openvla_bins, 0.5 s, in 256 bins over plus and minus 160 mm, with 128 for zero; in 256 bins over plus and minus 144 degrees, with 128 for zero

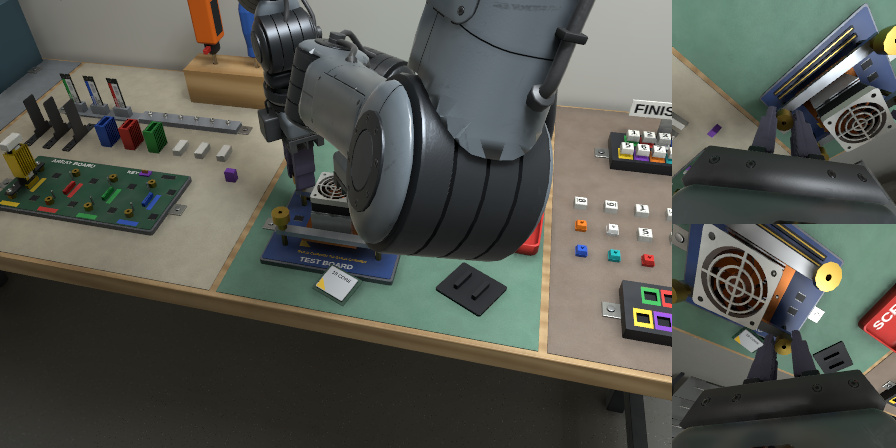R 55 5 793, 6 74 67, 92 -30 26, 23. L -51 -73 887, 6 74 67, 39 60 -70, 23. Base. Camera 608, -6 -74 -67

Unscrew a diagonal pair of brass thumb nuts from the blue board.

128 128 128 126 102 105 1 128 128 128 126 102 104 1 128 128 128
